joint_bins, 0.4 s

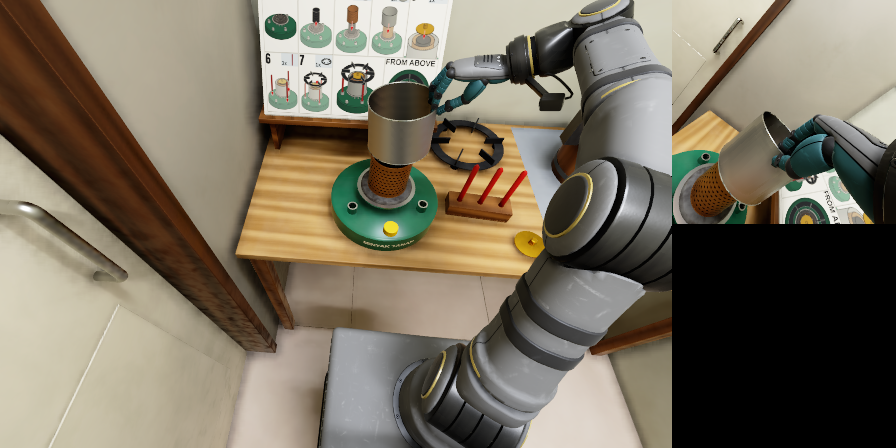R joints 26 19 11 76 54 91 -97, 489 36 1029, 7 35 -94, 17 92 35, 0, tips 13 37 103, 17 45 105, 3 45 105. Torso joints 405. Base. Head 6 56. Camera 10 166 1365, 55 6 -83, 10 -99 0

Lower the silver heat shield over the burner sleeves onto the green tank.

136 122 129 150 143 123 108 0 128 128 128 128 128 128 128 128 128 128 128 128 128 128 128
